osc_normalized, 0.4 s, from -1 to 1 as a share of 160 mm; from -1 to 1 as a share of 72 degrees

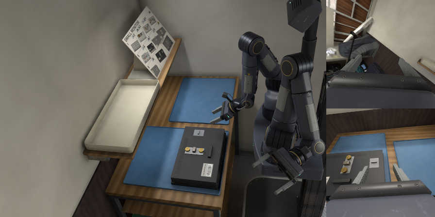R 394 -63 159, 82 1 -58, 1 -100 0, 72. L 115 468 372, 73 68 -7, 66 -66 35, 110. Base. Camera 139 1203 1370, 30 -70 -65, -95 -25 -17

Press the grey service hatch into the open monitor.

done
